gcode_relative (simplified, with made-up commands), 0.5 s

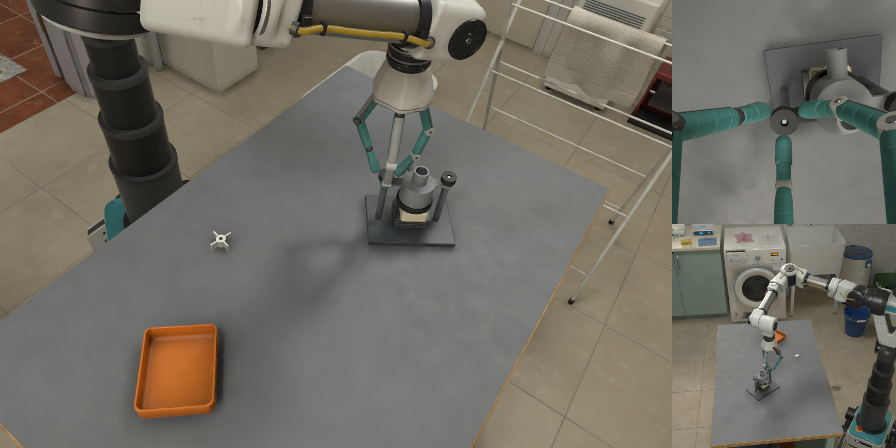R 383 -533 121, 0 0 -100, 55 -84 0, 28, tips 0 -20 199, 18 11 200, -18 10 200. Base. Camera 64 -1062 706, 27 59 -76, 94 -34 7

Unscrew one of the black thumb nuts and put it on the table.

G91 G1 X0.5 Y-0.2 Z0.0 A0.3 B0.0 C-58.0 S29.0
M100 (thumb) 0.0 -1.0 0.5
